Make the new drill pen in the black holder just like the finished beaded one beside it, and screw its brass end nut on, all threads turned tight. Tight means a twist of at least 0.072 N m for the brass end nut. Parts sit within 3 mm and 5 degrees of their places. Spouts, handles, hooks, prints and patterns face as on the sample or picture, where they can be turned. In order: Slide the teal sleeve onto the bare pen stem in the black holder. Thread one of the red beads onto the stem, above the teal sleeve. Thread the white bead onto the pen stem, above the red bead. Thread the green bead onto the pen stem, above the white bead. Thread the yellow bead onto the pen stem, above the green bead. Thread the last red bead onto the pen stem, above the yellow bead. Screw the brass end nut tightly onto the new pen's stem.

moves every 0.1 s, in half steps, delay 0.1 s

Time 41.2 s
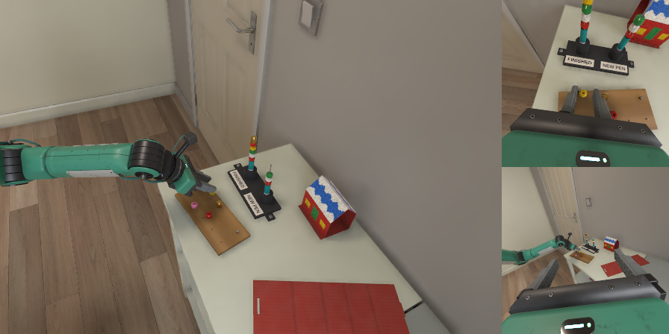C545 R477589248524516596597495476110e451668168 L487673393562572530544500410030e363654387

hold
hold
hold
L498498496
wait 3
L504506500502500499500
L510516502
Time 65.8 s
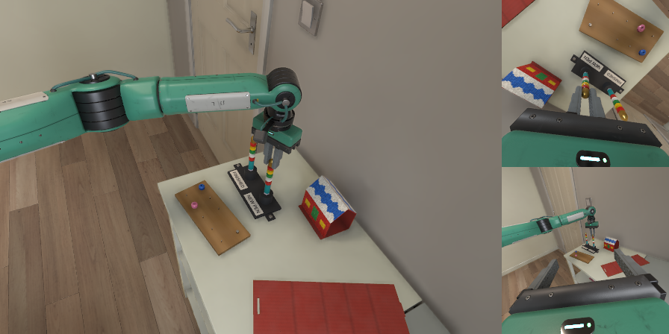C545 R477589248524516596597495476110e451668168 L527647390499600499427500569015e434599382

L497500499499550498500
L497500499499558498510
L499500498500542500500
L499498498500514500500
L498494496500470500500
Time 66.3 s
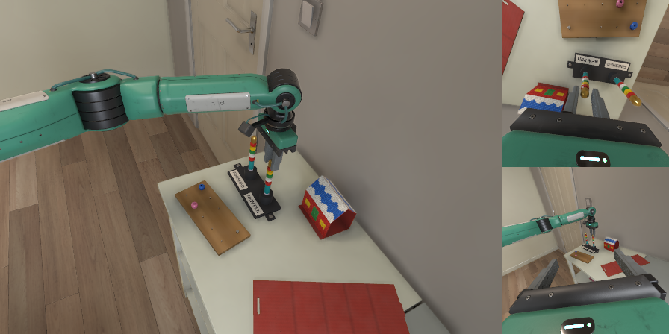C545 R477589248524517596597495476110e451668168 L527648390499600499460500591025e435599382

L496496497500430500500
L497496499500406500500e505512493
L497498499500394500500
L498500496500390500500
L499498498500388500500
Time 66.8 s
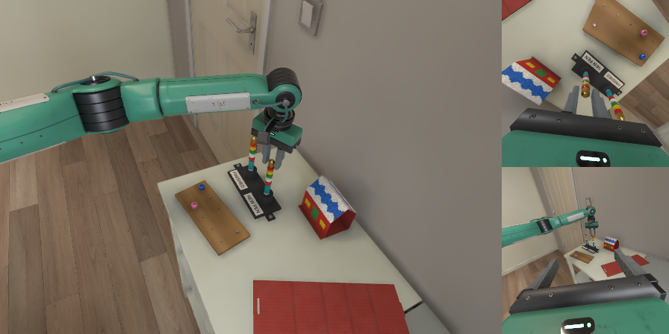C545 R477589248524516596597495476110e451668168 L527647390500600499413500549025e434600382

L497496499498388501500
L497496499498388501500
L497498499500388500500
L498498496500390500500
L498498496500390500500
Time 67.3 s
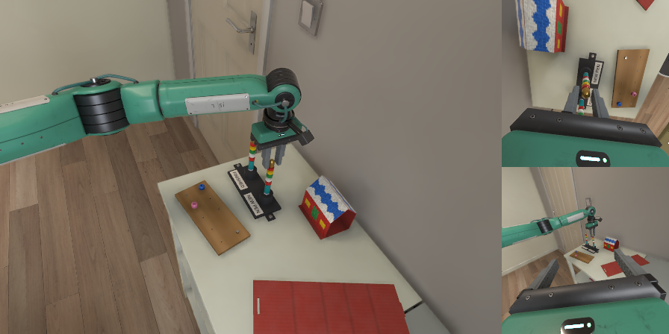C545 R477589248524516596597495476110e451668168 L527647390500600499414500449025e434602382

L497498499500394500500
L497498499500418500500
L497498499500448500500
L498498496500462500500e511508490
L498496496500464500500
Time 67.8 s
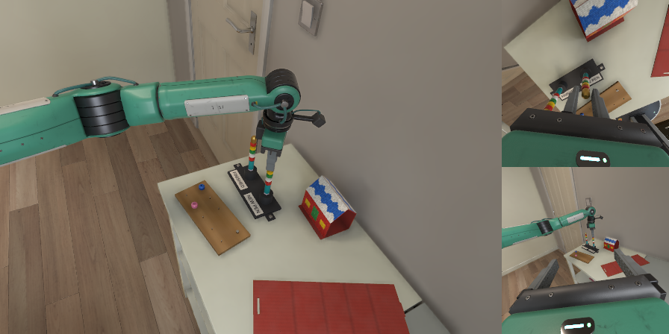C545 R477589248524516596597495476110e451668168 L527648390501600500479501402025e434603382

L499498498500464500500
L497498499500458500500
L497498499500432500500
L497498499500406500500
L496498497500392500500
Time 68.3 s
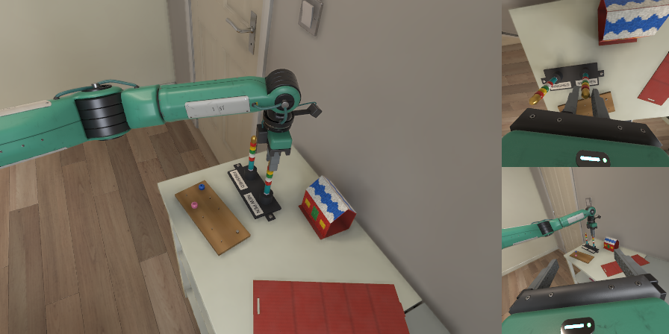C545 R477589248524516596597495476110e451668168 L527648390501600501523501403025e434604381

L496498497498390501500
L497498499498390501500
L499496498500388500500
L496496497500386500500e510512488
L496498497500388500500
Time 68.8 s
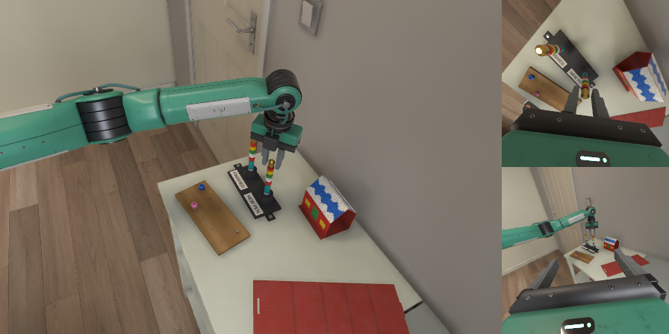C545 R477589248524516596597495476110e451668168 L527648390500600501595500469025e435606380

L497500499498390501500
L499498498498390501500
L498496496501390502500
L496496497501390502500
L496498497500398500500
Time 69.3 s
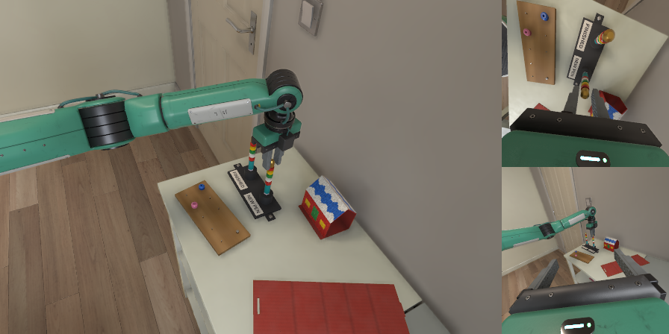C545 R477589248524516596597495476110e451668168 L527648390499600500575500566025e436609378

L497498499500414500500
L499498498500448500500
hold
hold
hold
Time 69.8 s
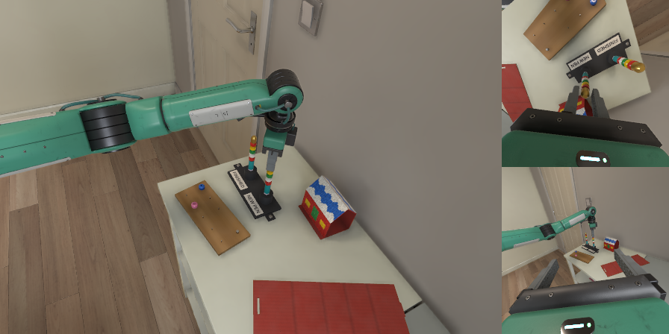C545 R477589248524516596597495476110e451668168 L527648390499600500522500597025e437610377

L496498497500504500475
L496498497500510500500
L497498499500536500500
L497498499500566500500
L497498499500590500500
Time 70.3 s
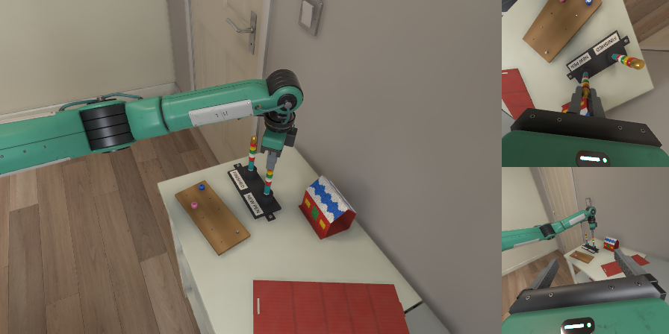C545 R477589248524516596597495476110e451668168 L527648390499600500534500594015e437609378

L497498499500604500500e503496496
L497498499502610499500
L497498499501610497500
L498498501499612498500
L500496500502610499500
